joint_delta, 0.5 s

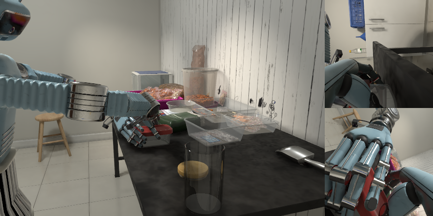R joints 87 48 -80 83 -56 24 106, 649 63 62, 45 9 -89, 0 99 10, 102, tips 16 31 127, 26 149 126, 7 151 127, -11 144 122, -27 141 106. L joints 56 70 -61 105 -43 16 53, 588 74 27, 77 -14 -62, 14 99 -5, 70, tips 20 -48 131, 26 -133 131, 6 -136 131, -12 -156 122, -36 -168 90. Torso joints 250. Camera 401 -958 406, 26 94 -23, 96 -27 -1

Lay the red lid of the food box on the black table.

R520480516441551585519485t501518502i499481503m500486501r500496501 L502498497499499498501485t500490500i499505501m500511500r500500500l500500500
